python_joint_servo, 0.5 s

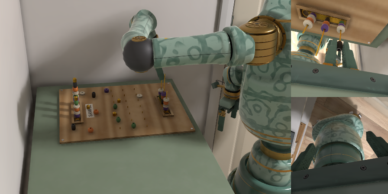R joints -7 4 -41 118 40 -130 86, 228 -60 715, 0 0 -100, 0 -100 0, 110. L joints 91 47 -89 108 133 -98 135, 419 161 950, -23 -25 -94, 73 -69 0, 13. Torso joints 312. Base. Camera -252 1215 1583, 49 -71 -50, -81 -59 3
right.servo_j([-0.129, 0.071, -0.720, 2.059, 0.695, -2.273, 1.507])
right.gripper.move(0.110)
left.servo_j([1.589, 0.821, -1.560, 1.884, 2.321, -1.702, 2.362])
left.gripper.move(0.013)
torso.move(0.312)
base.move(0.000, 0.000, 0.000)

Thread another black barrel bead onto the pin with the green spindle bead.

left.servo_j([1.509, 0.809, -1.570, 1.858, 2.226, -1.642, 2.312])
left.gripper.move(0.000)
